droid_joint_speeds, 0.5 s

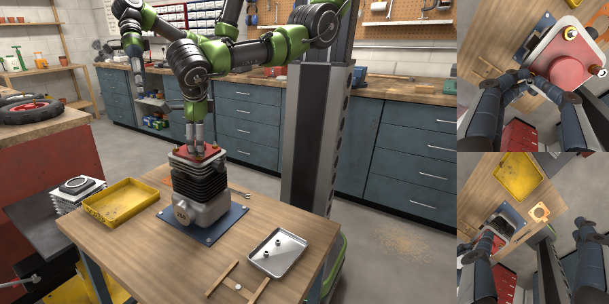R joints 23 15 107 41 -106 121, 535 -335 385, 0 0 -100, -59 -81 0, 126, tips 0 -75 146, 12 74 147, -12 74 147. L joints -23 37 50 35 -106 61, 583 -58 255, 3 -3 -100, -82 -58 -1, 4, tips 0 9 145, 12 -13 146, -12 -11 146. Torso joints 829. Base. Camera 1027 395 549, -70 -56 -44, -61 79 -4

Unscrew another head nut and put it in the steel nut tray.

[0.00, 0.00, 0.00, 0.00, 0.00, 0.00, 0.00, 0.000, 0.000, 0.000, 0.000, 0.000, 0.000, 0.000, 0.000, 0.000, -0.06, -0.39, 0.64, -0.27, 1.06, 1.89, 1.00, 0.000, -0.007, -0.003, 0.000, 0.002, 0.000, 0.000, 0.004, -0.001, 0.000, 0.000, 0.000, 0.000]
